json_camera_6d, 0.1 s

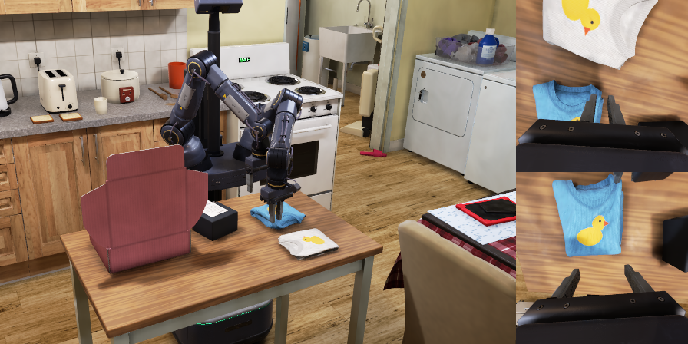R 6 52 2064, -3 92 39, -78 22 -58, 83. L 62 160 1936, -3 92 38, -78 22 -59, 20. Base. Camera 943, 3 -92 -38
{"right": {"position": [0.006, 0.052, 2.064], "rotation": [0.624, 0.323, -0.712, -0.781, 0.220, -0.585], "gripper": 0.083}, "left": {"position": [0.062, 0.160, 1.936], "rotation": [0.624, 0.316, -0.714, -0.781, 0.219, -0.585], "gripper": 0.020}, "base": [0.000, 0.000, 0.000]}

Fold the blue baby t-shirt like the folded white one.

{"right": {"position": [0.007, 0.052, 2.064], "rotation": [0.624, 0.322, -0.712, -0.781, 0.220, -0.585], "gripper": 0.083}, "left": {"position": [0.067, 0.138, 1.930], "rotation": [0.629, 0.315, -0.711, -0.777, 0.221, -0.590], "gripper": 0.026}, "base": [0.000, 0.000, 0.000]}
